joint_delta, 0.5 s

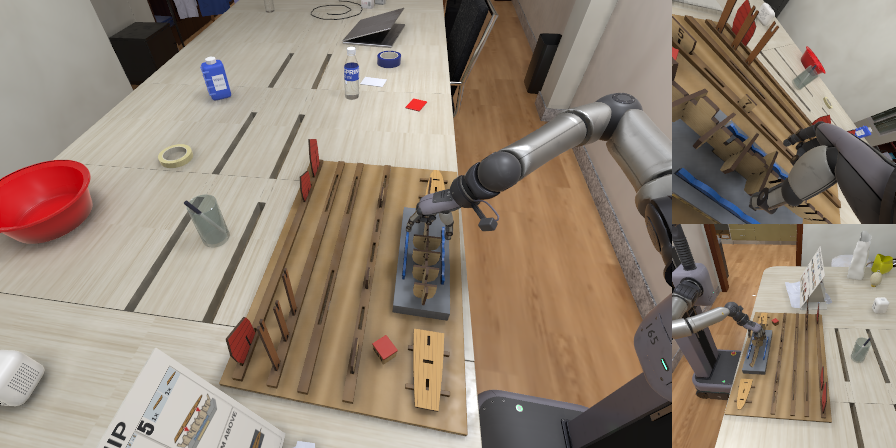R joints 148 87 30 133 -121 -65 59, 433 -252 124, 1 -1 -100, 99 -10 1, 49, tips 12 -3 104, 12 81 105, 5 36 62, -8 34 55. Torso joints 690. Base. Camera 495 294 711, 17 -66 -73, -98 -20 -5

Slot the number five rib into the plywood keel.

R384163617443599374999501t500500500i500500500m500500500r500500500
